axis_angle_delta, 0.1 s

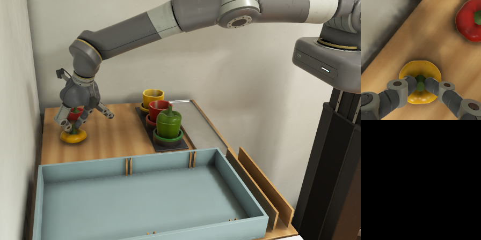R 825 -180 51, 20 -28 -94, -82 -57 0, 9, tips 0 -18 176, 30 124 157, 0 15 179, -30 125 157. Camera 835 862 596, -29 -84 -45, -95 29 7

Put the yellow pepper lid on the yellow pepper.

position: 0.0 0.0 0.0; gripper: 0.0; thumb: 0.0 0.3 -0.2; index: 0.0 -0.3 0.3; middle: 0.0 -0.7 -0.4; ring: 0.0 -0.2 0.1
